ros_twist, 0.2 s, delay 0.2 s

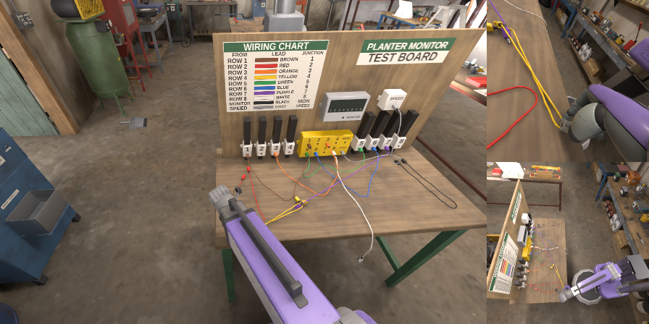R 486 51 873, 11 -2 -99, -74 -67 -7, 0, tips 18 43 121, 17 55 121, 6 35 83, -8 30 76, -18 32 69. Base. Camera 38 155 1692, 73 -14 -67, -19 -98 0

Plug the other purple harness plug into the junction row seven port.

twist: {linear: {x: -0.002, y: -0.001, z: -0.002}, angular: {x: 0.01, y: 0.00, z: 0.01}}
gripper: {position: 0.000}
thumb: {thumb_x: 0.008, thumb_y: 0.060, thumb_z: -0.026}
index: {index_x: 0.010, index_y: -0.058, index_z: -0.023}
middle: {middle_x: 0.000, middle_y: -0.010, middle_z: -0.021}
ring: {ring_x: 0.000, ring_y: -0.002, ring_z: -0.012}
little: {little_x: 0.006, little_y: -0.006, little_z: -0.012}
cmd_vel: {linear: {x: 0.000, y: 0.000}, angular: {z: 0.00}}
